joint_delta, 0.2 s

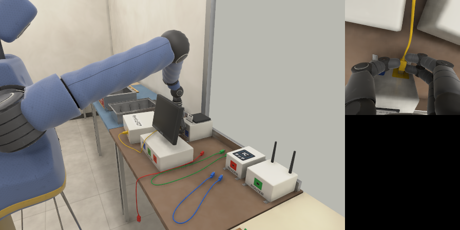R joints 110 -2 -127 79 -55 24 79, 842 144 40, 3 1 -100, -7 100 1, 9, tips 0 -16 158, 15 14 159, -15 16 160. Torso joints 637. Base. Camera 159 -929 658, 48 80 -37, 86 -52 0

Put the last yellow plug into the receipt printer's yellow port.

R500499500498500501499491t500522485i500482490m500480489 B500500500
